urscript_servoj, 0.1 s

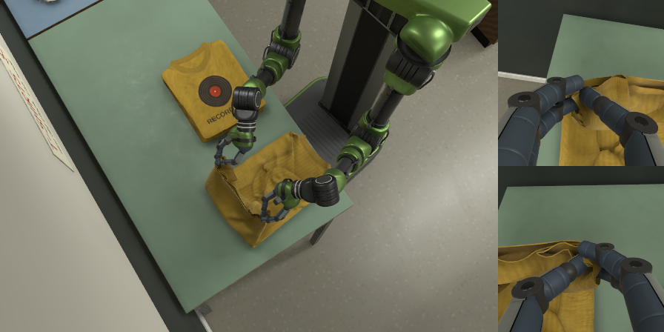R joints -22 11 118 21 -73 101, 622 -8 1022, 74 -4 -67, -5 -100 0, 0, tips 0 2 143, 12 6 149, -12 17 145. L joints 12 12 116 52 -92 74, 639 220 1024, 74 -7 -67, -10 -100 0, 0, tips 0 6 146, 12 -6 148, -12 -7 148. Torso joints 610. Base. Camera 903 463 2715, -19 -23 -96, -74 67 -1
servoj([-0.3845, 0.1890, 2.0526, 0.3700, -1.2694, 1.7606]) # right
rq_move(255) # right
set_thumb([0.000, 0.002, 0.143]) # right
set_index([0.012, 0.006, 0.149]) # right
set_middle([-0.012, 0.017, 0.145]) # right
servoj([0.2126, 0.2060, 2.0307, 0.9077, -1.6128, 1.2868]) # left
rq_move(255) # left
set_thumb([0.000, 0.006, 0.146]) # left
set_index([0.012, -0.006, 0.148]) # left
set_middle([-0.012, -0.007, 0.148]) # left
set_torso([0.610])
set_base([0.000, 0.000, 0.0000])

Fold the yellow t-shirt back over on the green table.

servoj([-0.3838, 0.1910, 2.0484, 0.3707, -1.2683, 1.7597]) # right
set_thumb([0.000, 0.008, 0.140]) # right
set_index([0.012, -0.008, 0.142]) # right
set_middle([-0.012, 0.016, 0.145]) # right
servoj([0.2124, 0.2081, 2.0258, 0.9076, -1.6117, 1.2856]) # left
set_thumb([0.000, -0.006, 0.140]) # left
set_index([0.012, 0.005, 0.143]) # left
set_middle([-0.012, 0.004, 0.143]) # left
set_base([-0.057, 0.022, -0.0228])
